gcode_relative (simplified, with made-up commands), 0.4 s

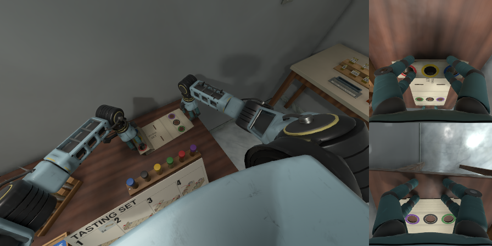R 513 -331 796, 0 -8 -100, -100 -4 0, 45, tips 19 -30 131, 19 31 131, -19 30 131, -19 -31 131. L 502 -13 831, 1 -12 -99, 100 4 0, 60, tips 19 38 131, 19 -38 131, -19 -39 131, -19 38 131. Base. Camera 111 -38 1472, 46 -29 -84, -54 -84 0

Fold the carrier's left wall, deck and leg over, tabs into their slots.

T1 G91 G1 X0.0 Y0.0 Z0.0 A0.0 B0.0 C0.0 S44.6
T2 G91 G1 X0.6 Y-4.2 Z2.6 A0.0 B0.0 C0.0 S59.8
